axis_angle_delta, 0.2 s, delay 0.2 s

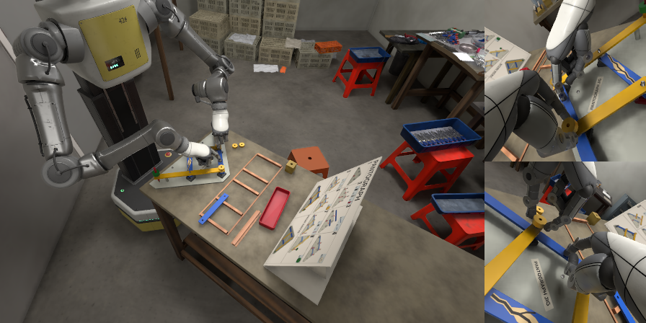R 531 -38 40, 3 4 -100, 71 70 5, 0, tips 27 86 102, 31 119 131, 5 44 70, -11 41 64. L 517 76 68, 0 0 -100, -70 71 0, 10, tips 15 -31 134, 17 -67 135, 7 -48 68, -11 -47 60. Base. Camera 1032 -496 822, -37 55 -75, 81 58 3

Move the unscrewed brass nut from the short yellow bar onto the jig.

right position: -0.1 -0.2 -0.9; rotation: -0.79 0.61 -0.03 2.7; thumb: 0.0 0.0 0.0; index: -0.1 -1.0 0.3; middle: 0.0 0.0 -0.1; ring: 0.0 0.0 0.1
left position: 0.4 0.1 1.4; rotation: 0.67 0.74 0.03 0.1; gripper: 0.0; thumb: 0.1 -1.1 -0.3; index: 0.1 1.0 -0.3; middle: 0.0 0.0 0.0; ring: 0.0 0.0 0.0
base: 0.0 0.0 0.0
